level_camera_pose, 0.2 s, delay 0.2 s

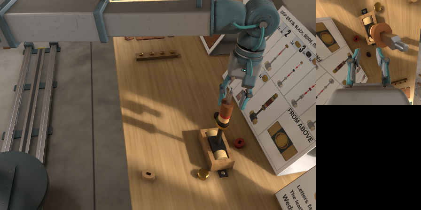R 204 546 559, -9 99 -13, -99 -8 13, 43. Camera 703, 1 71 70, 100 -2 0
R551637390491599487401492513043

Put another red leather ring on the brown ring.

R562657385476591467419500558043
